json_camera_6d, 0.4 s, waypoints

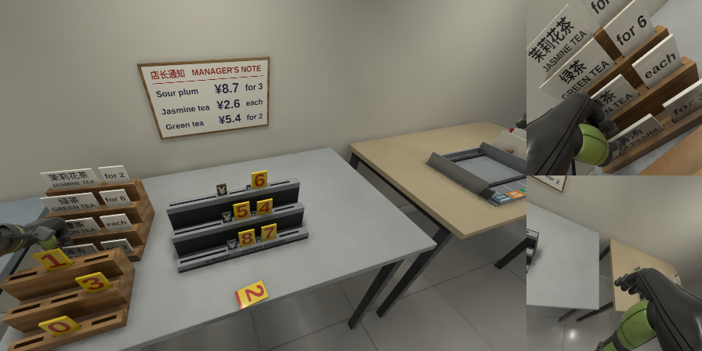R 391 -46 278, 0 80 61, 15 -60 79, 96, tips 15 -12 123, 21 106 124, 4 106 125, -13 107 122, -28 104 102. L -537 197 594, -1 76 65, 17 64 -75, 0, tips 15 -36 124, 16 -52 126, 6 -44 71, -10 -40 63, -21 -39 56. Base. Head 9 37. Camera 605, 0 -80 -61
{"right": {"position": [0.391, -0.046, 0.278], "rotation": [-0.989, -0.092, 0.119, 0.151, -0.598, 0.787], "gripper": 0.096, "thumb": [0.015, -0.012, 0.123], "index": [0.021, 0.106, 0.124], "middle": [0.004, 0.106, 0.125], "ring": [-0.013, 0.107, 0.122], "little": [-0.028, 0.104, 0.102]}, "left": {"position": [-0.537, 0.197, 0.594], "rotation": [0.985, -0.105, 0.134, 0.170, 0.644, -0.746], "gripper": 0.000, "thumb": [0.015, -0.036, 0.124], "index": [0.016, -0.052, 0.126], "middle": [0.006, -0.044, 0.071], "ring": [-0.010, -0.040, 0.063], "little": [-0.021, -0.039, 0.056]}, "base": [0.000, 0.000, 0.000], "head": [0.150, 0.651]}

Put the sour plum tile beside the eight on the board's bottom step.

{"right": {"position": [0.391, -0.046, 0.278], "rotation": [-0.989, -0.093, 0.119, 0.151, -0.598, 0.787], "gripper": 0.096, "thumb": [0.015, -0.012, 0.123], "index": [0.021, 0.106, 0.124], "middle": [0.004, 0.106, 0.125], "ring": [-0.013, 0.107, 0.122], "little": [-0.028, 0.104, 0.102]}, "left": {"position": [-0.537, 0.179, 0.581], "rotation": [0.985, -0.105, 0.134, 0.170, 0.644, -0.746], "gripper": 0.000, "thumb": [0.016, -0.044, 0.122], "index": [0.018, -0.044, 0.123], "middle": [0.006, -0.044, 0.067], "ring": [-0.010, -0.040, 0.058], "little": [-0.020, -0.040, 0.054]}, "base": [0.000, 0.000, 0.000], "head": [0.149, 0.651]}
